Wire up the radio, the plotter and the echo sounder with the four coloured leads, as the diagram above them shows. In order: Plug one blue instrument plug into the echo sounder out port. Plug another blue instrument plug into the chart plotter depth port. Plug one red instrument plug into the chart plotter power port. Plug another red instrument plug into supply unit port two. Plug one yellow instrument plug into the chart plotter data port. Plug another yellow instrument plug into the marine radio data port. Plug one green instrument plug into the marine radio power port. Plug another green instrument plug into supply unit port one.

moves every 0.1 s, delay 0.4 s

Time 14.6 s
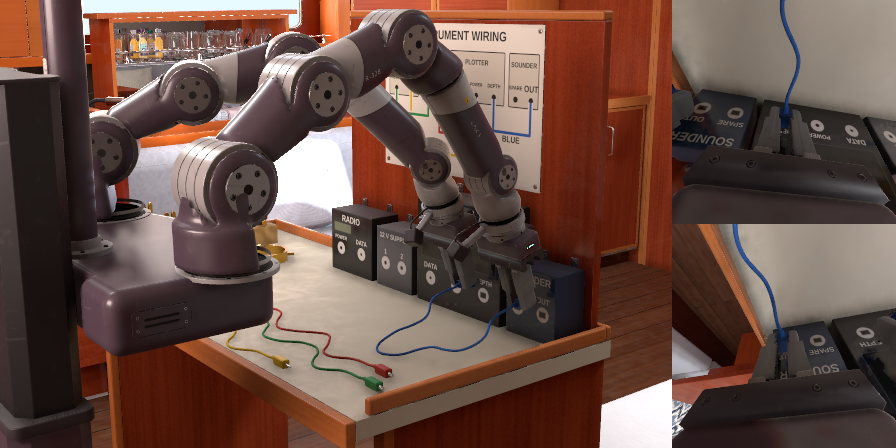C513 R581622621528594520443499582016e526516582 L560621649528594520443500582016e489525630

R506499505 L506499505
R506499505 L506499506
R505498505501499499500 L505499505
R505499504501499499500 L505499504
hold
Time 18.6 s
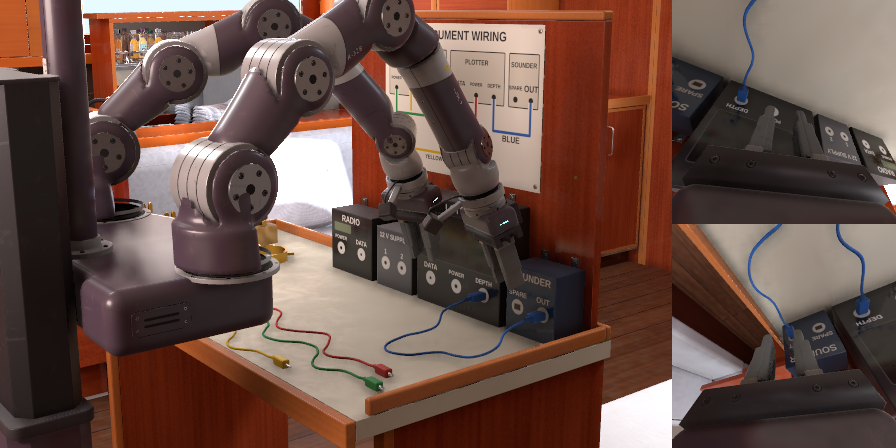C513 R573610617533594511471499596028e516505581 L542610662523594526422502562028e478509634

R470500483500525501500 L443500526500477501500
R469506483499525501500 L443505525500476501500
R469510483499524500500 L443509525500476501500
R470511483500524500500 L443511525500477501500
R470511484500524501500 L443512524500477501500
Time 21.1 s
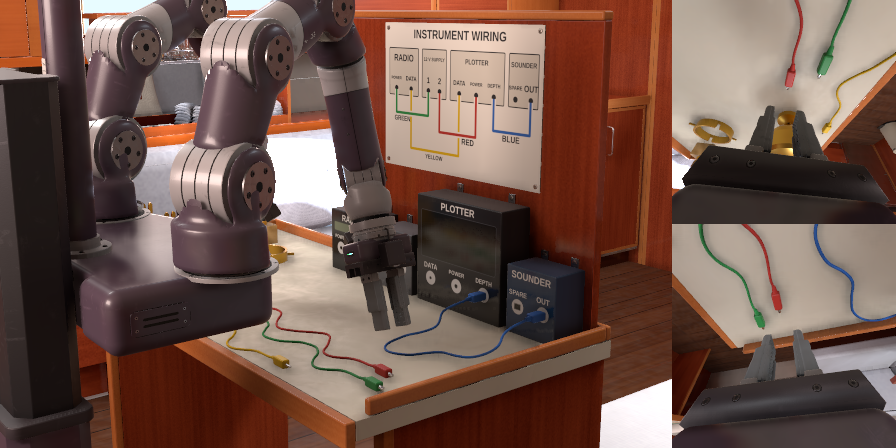C513 R526620593518594472584500554028e499503586 L456620702482594529416500446028e447504660

R491530509 L506529489500499500500
R494527505 L504526492
R497520501 L501520495
R499514499 L499513497
R499509499 L499509498
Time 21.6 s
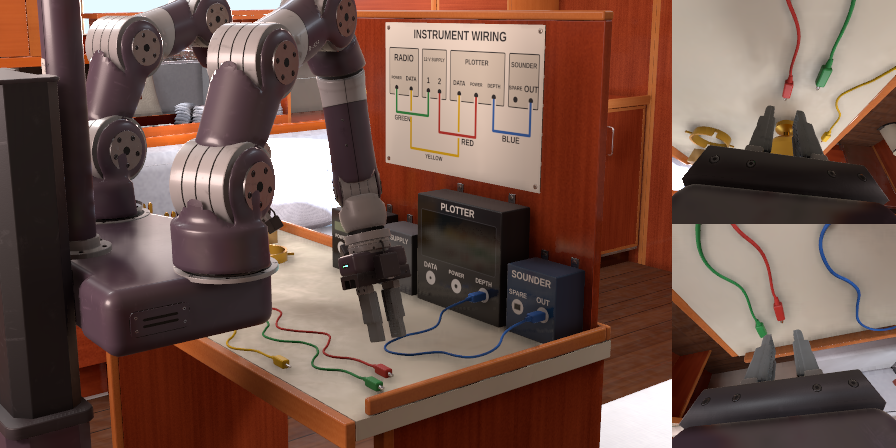C513 R524627595518594471585500553028e500508591 L457627699482594529416500446028e450509661

R499506499 L500506499
R500504500 L500504500
R500502499
hold
hold
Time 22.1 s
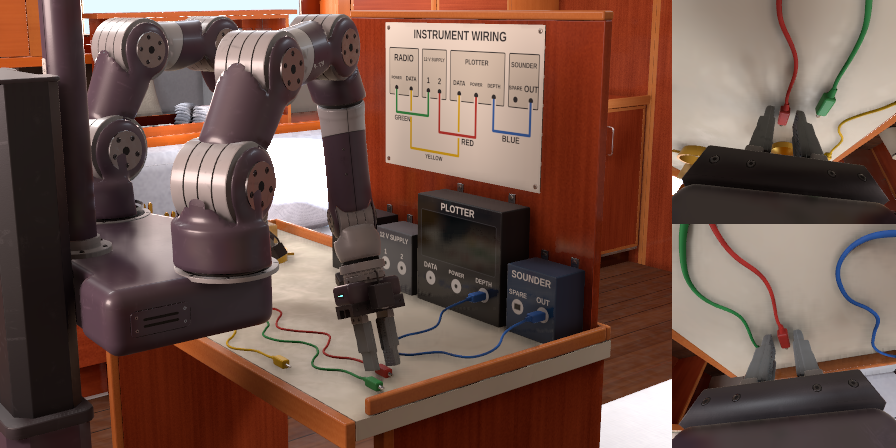C513 R523637597518594471585500553028e501517596 L458638697481594528416500445028e453518662

R500500499500500500472 L500499499500500500472
hold
hold
hold
hold
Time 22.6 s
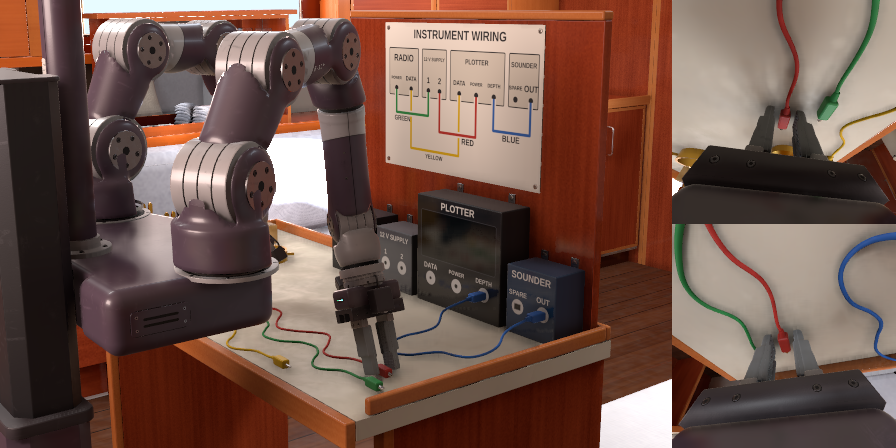C513 R523639597518594471585500553027e501518596 L458639697481594528416500445028e453520662

hold
R500490499 L500490499
R500479499500499500500 L500479499
R502466502500496500500 L503466500500503500500
R505458505500492500500 L507457501500508500500
R511458511500485500500 L514457503500515500500
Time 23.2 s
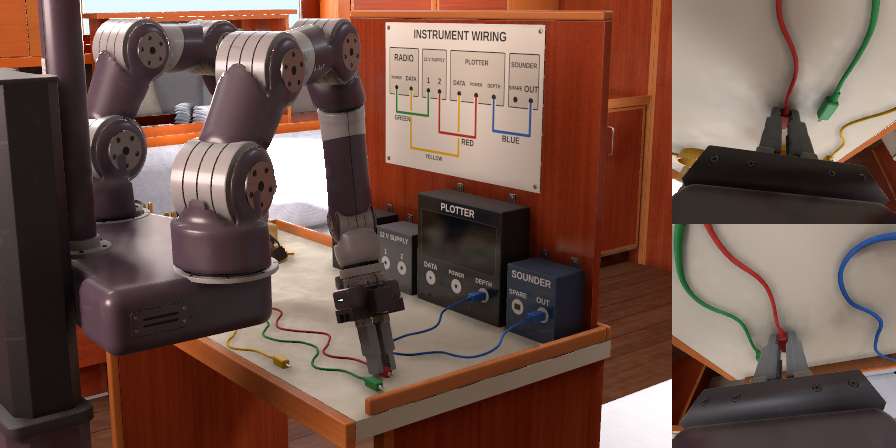C513 R523639597518594471585500553013e501518596 L458639698481594528416500445013e453520662

R516463517500478500500 L520463505500522500500
R519467522499473500500 L525467507500526500500
R520469524499471500500 L528469507500527500500
R520472524500471499500 L528472507500528500500
R519476524501471499500 L527476506500528500500
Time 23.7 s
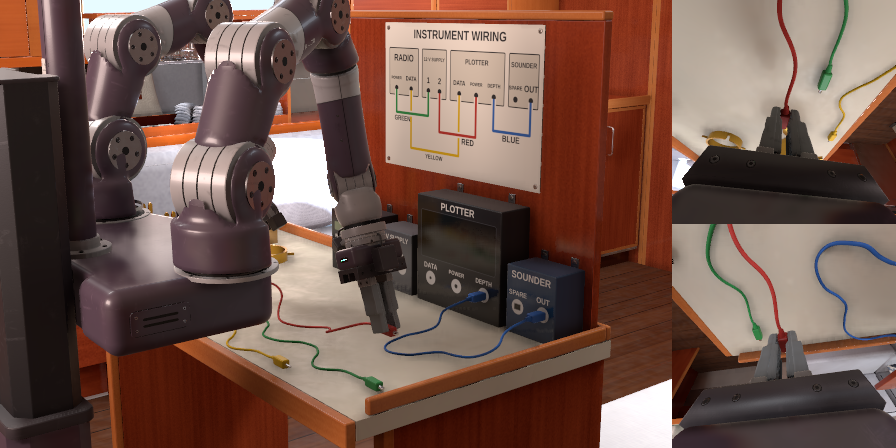C513 R525621600522594475577499564013e497504589 L462621698486594531410501457013e450505657

R519482524501470500500 L527482506500528500500
R518486524500470500500 L527487506500528500500
R518489524500470500500 L527489506500529500500
R518490524500471500500 L527489506500529499500
R518490523501471499500 L527490505500529499500
